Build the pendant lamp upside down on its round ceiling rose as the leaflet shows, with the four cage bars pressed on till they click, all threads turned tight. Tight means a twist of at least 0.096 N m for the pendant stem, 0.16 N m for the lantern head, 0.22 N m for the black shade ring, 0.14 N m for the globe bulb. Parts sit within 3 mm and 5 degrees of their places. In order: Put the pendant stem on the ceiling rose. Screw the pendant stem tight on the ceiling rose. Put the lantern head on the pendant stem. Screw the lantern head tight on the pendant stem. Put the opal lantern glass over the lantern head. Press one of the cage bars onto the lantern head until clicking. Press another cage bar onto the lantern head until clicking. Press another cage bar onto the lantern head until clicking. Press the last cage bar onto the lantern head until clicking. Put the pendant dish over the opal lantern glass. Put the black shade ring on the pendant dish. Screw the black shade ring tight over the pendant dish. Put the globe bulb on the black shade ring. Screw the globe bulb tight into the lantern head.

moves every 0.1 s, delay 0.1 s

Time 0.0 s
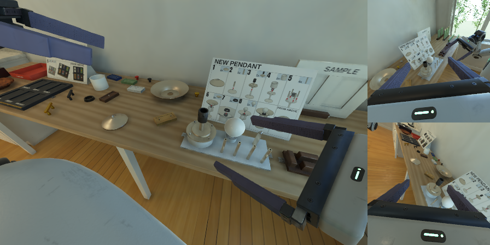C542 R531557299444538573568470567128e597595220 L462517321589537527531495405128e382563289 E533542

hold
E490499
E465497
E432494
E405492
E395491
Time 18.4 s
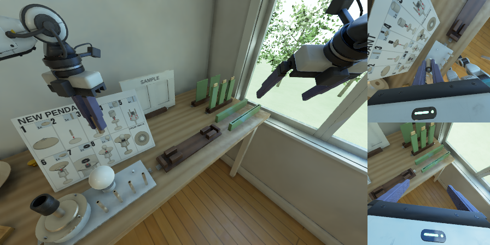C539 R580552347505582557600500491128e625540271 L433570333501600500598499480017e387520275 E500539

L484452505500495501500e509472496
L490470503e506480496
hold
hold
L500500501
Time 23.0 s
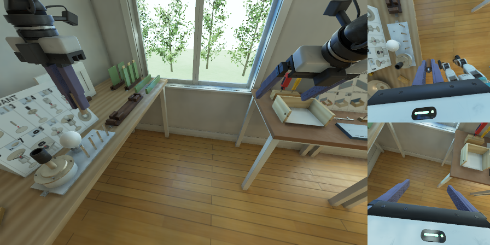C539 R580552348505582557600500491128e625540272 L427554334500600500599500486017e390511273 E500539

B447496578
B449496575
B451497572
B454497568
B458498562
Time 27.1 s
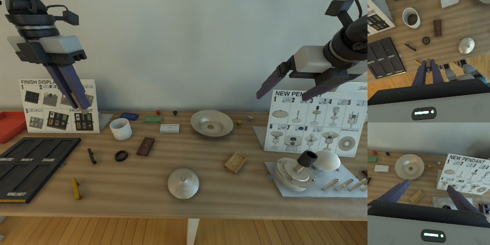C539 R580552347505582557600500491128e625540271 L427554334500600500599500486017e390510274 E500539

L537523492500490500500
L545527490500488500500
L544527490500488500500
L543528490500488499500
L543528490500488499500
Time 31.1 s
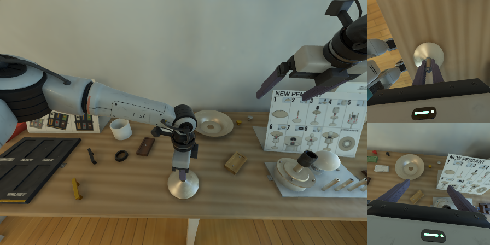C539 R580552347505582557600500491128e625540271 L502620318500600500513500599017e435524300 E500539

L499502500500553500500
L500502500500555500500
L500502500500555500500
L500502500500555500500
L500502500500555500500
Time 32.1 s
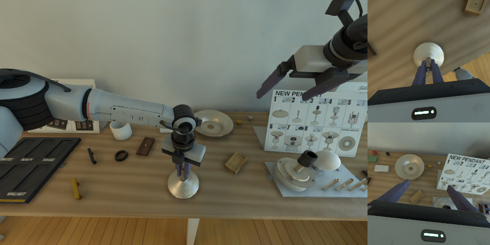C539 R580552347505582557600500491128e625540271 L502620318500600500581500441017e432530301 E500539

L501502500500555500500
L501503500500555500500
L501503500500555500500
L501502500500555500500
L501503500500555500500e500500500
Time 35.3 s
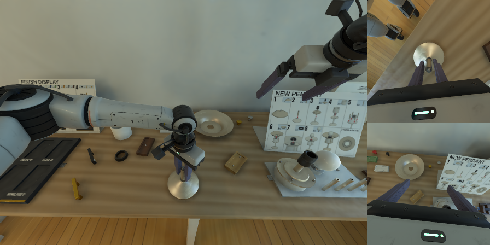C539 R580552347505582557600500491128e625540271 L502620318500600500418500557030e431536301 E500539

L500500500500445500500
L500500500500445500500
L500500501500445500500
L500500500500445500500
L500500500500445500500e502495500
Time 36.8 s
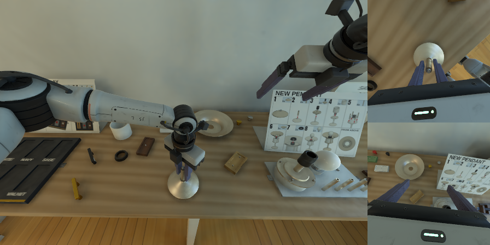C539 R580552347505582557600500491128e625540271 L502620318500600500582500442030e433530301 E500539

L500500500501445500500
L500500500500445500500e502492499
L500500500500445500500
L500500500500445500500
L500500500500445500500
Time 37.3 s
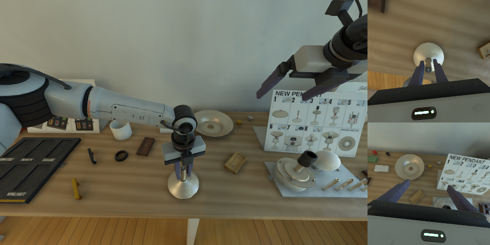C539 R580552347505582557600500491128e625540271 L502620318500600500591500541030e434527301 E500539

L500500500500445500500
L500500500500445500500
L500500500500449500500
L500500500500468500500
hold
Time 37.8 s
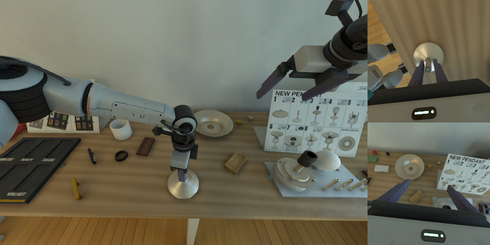C539 R580552347505582557600500491128e625540271 L502620318500600500513500599030e435524300 E500539

hold
L500500500500500500500
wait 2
L499500499
L499500499500500500470
hold
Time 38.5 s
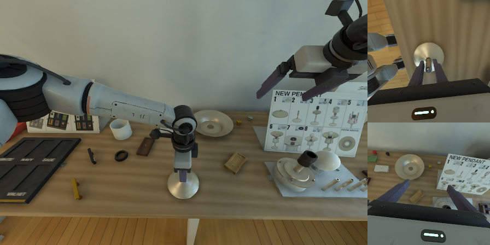C539 R580552347505582557600500491128e625540271 L502621318500600500503500600030e435524300 E500539

hold
hold
L500500500500504500500
L500501500500523500500
L500503500500544500500e500504501
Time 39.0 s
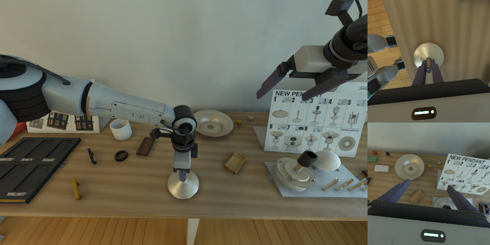C539 R580552347505582557600500491128e625540271 L502621318500600500510500600017e435524300 E500539

L500503500500553500500
L500503500500555500500
L500503499500555500500
L500503499500555500500
L500503499500555500500
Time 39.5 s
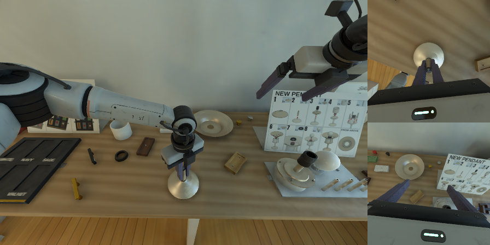C539 R580552347505582557600500491128e625540271 L502621318500600500589500546017e434527301 E500539

L500503499500556500500
L500503499500556500500
L500503499500555500500
L500503499500555500500
L499503499500555500500e499502500
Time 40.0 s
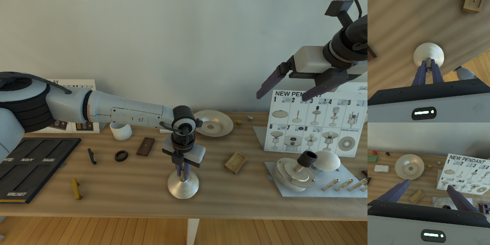C539 R580552347505582557600500491128e625540271 L502621318500600500584500446017e432530301 E500539

L499503499500555500500
L499503499500555501500
L499503500500555501500
L499503500500555500500
L499503500500556500500
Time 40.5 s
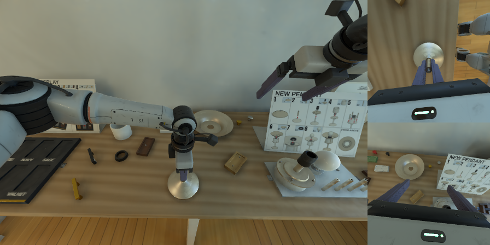C539 R580552347505582557600500491128e625540271 L502621318500600500496500400017e432532301 E500539

L499503500500556501500
L499503500500555500500
L499503500500555500500e500500500
L499503500500555500500
L499503500500555500500
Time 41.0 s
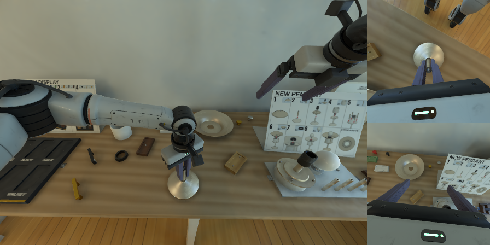C539 R580552347505582557600500491128e625540271 L502621318500600500407500463017e431534301 E500539

L500503500500555500500
L500503500500555500500
L500503500500555500500
L500503500500555500500
L500501500500555500500
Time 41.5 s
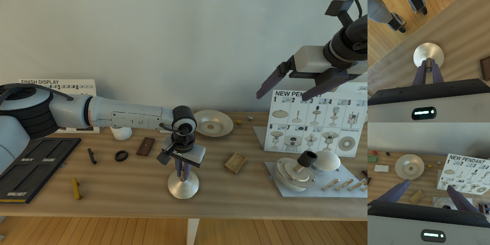C539 R580552347505582557600500491128e625540271 L502621318500600500421500561017e431536301 E500539

L500500500500551500500
L500500500500532500500
L500500500500512500500
hold
hold
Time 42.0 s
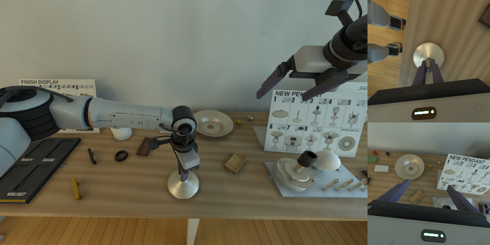C539 R580552347505582557600500491128e625540271 L502621318500600500460500592017e430537301 E500539

L500500500500499500513
hold
hold
hold
L500500500500497500500
L500500500500477500500e502495500
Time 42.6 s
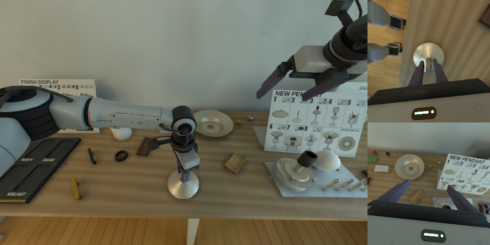C539 R580552347505582557600500491128e625540271 L502621318500600500460500591030e430537301 E500539

L500500500500456500500
L500500500500447500500
L500500500500445500500
L500500500500445500500
L500500500500445500500
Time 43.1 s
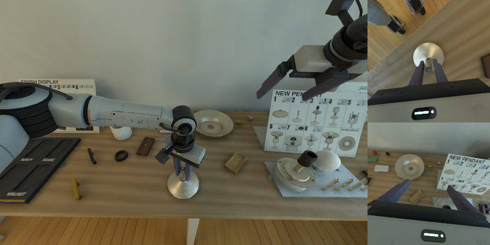C539 R580552347505582557600500491128e625540271 L502621318500600500408500539030e431535301 E500539

L500500500500445500500
L500500500500445500500e502495500
L500500500500445500500
L500500500500445500500
L500500500500445500500
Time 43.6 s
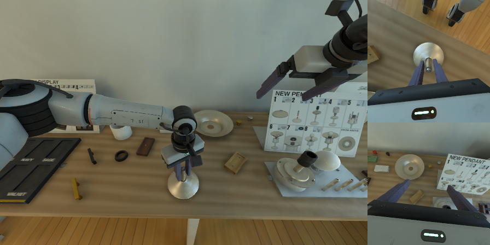C539 R580552347505582557600500491128e625540271 L502621318500600500420500440030e431533301 E500539

L500500500501445500500
L500500500501445500500
L500500500500445500500e500494499
L500500500500445500500
L500500500500445500500
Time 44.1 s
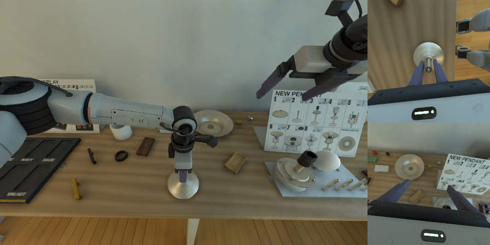C539 R580552347505582557600500491128e625540271 L502621318500600500512500401030e432532301 E500539

L501499500500445499500
L500500500501445500500
L500500500500446500500
L500500500500446500500e503494500
L499500500500445500500
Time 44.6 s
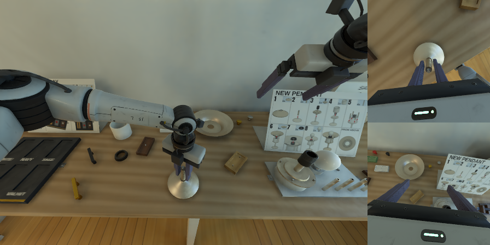C539 R580552347505582557600500491128e625540271 L502620318500600500592500460030e432529301 E500539

L500500500500445500500
L500500500500445500500
L500500500500445500500e504492499
L500500500500445500500
L500500500500445500500
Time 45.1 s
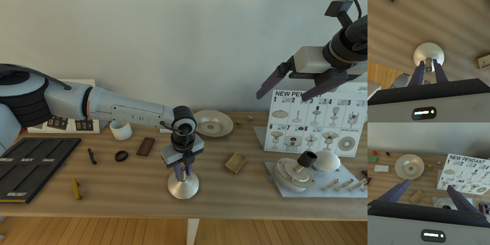C539 R580552347505582557600500491128e625540271 L502621318500600500581500559030e434527300 E500539

L500500500500445500500
L500500499500449501500
L500500499500468501500
L500500500500489500500
L500500501
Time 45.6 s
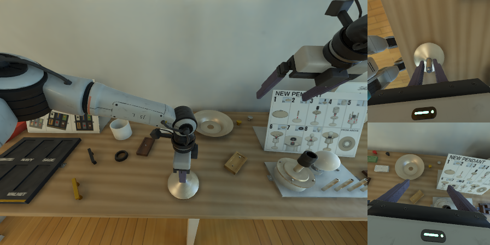C539 R580552347505582557600500491128e625540271 L502621318499600500504500600030e435523300 E500539

hold
hold
hold
L500500500500500500470
hold
hold
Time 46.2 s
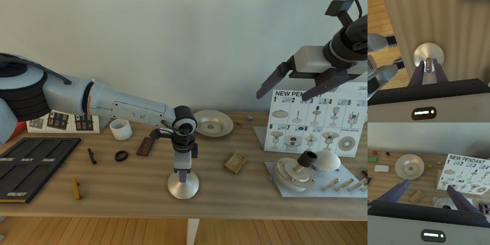C539 R580552347505582557600500491128e625540271 L502621318500600500503500600030e435524300 E500539

hold
hold
hold
L500500500500504500500
L500501500500523500500
L500503500500544500500
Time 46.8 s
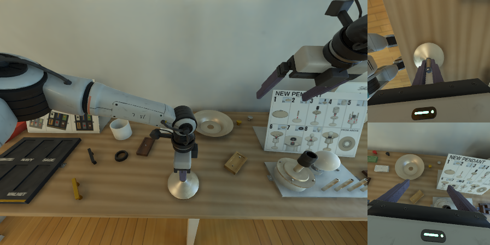C539 R580552347505582557600500491128e625540271 L502621318500600500510500599017e435524300 E500539

L500503500500553500500
L500503500500555500500
L500503500500555500500
L500503500500555500500e499506501
L500503500500556500500
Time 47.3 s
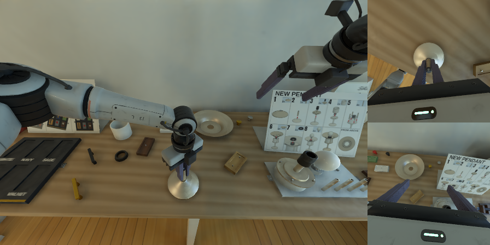C539 R580552347505582557600500491128e625540271 L502621318500600500584500555017e434527301 E500539

L500503500500556500500
L500503500500555500500
L500503500500555500500
L499503500500555500500
L499503500500555500500e499502500
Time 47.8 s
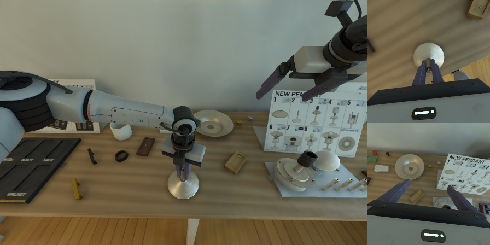C539 R580552347505582557600500491128e625540271 L502621318500600500589500455017e432530301 E500539

L499503500500556501500
L499503500500556501500
L499503500500555500500
L499503500500555501500
L499503500500555501500
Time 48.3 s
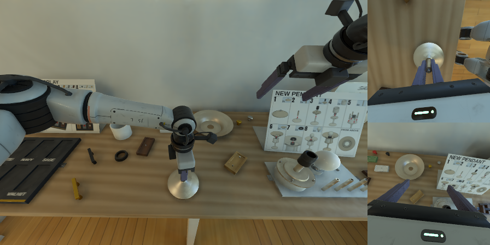C539 R580552347505582557600500491128e625540271 L502621318501600500506500400017e432532301 E500539

L499503500500555500500
L499503500500556501500
L499503500500556501500e500501500
L499503501500555500500
L499503501500555500500
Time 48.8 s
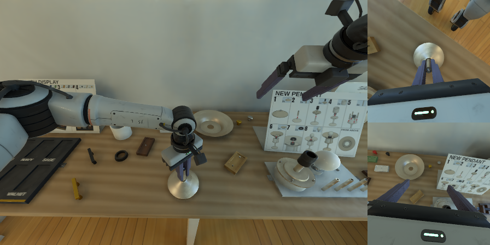C539 R580552347505582557600500491128e625540271 L502621318500600500417500444017e431534301 E500539

L499503501501555500500
L500503501501555500500
L500503501500555500500
L500503501500556500500e500500500
L500501501501556500500
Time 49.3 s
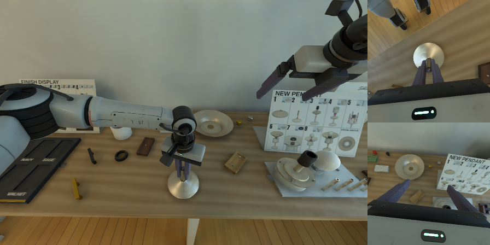C539 R580552347505582557600500491128e625540271 L502621318500600499410500543017e431536301 E500539

L500500501501551500500
L500500501500532500500
hold
L500500500
hold
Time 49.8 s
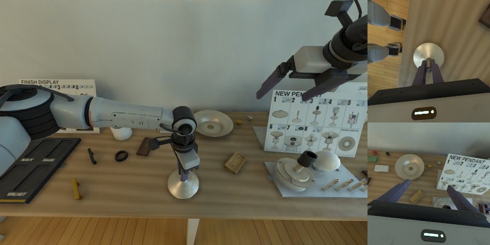C539 R580552347505582557600500491128e625540271 L502621318500600500460500592017e431536301 E500539

L500500500500500500513
hold
hold
hold
L500500500500496500500
L500500500500477500500
